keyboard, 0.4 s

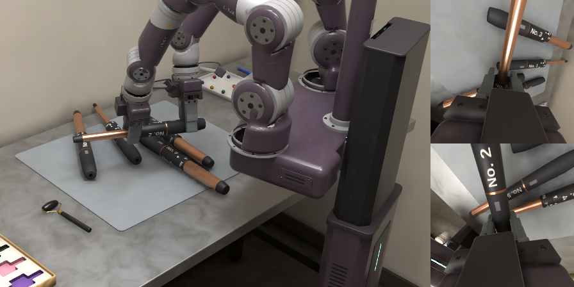R -4 850 1601, 11 96 -26, -35 29 89, 34. L -144 852 1548, -12 95 29, -34 -31 89, 34. Base. Camera 1814, 4 49 87, 100 -7 0

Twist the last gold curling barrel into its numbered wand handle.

R> k1 x10 L> a5 s2 i1 x10
